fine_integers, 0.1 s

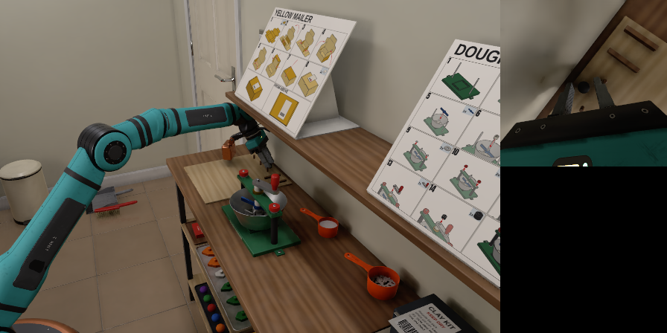R 998 437 28, 40 -26 -88, -55 -84 0, 38. Base. Camera 557 -900 722, 23 86 -45, 96 -27 -2
99798,43722,2756,27910,-8371,7173,3769,0,0,0

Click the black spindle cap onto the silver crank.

99757,43752,2668,27916,-8366,7176,0,3,-1,-4
